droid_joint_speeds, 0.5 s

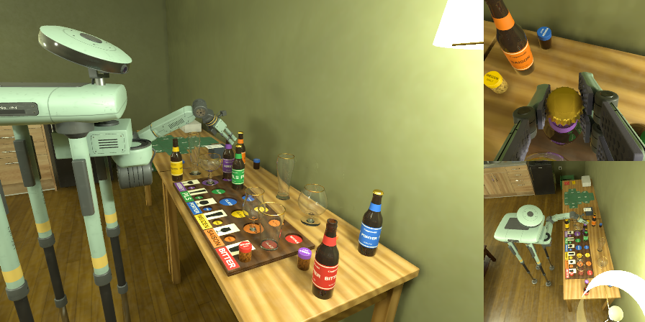R joints -99 88 61 115 107 80 -37, 675 364 238, 66 27 -70, 40 -92 2, 29. Torso joints 596. Base. Camera 310 -991 602, 29 90 -33, 95 -30 2

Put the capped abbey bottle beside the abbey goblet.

[-0.02, -0.04, 0.04, 0.03, 0.04, -0.02, -0.01, 0.85, 0.000, 0.000, 0.000, 0.000]
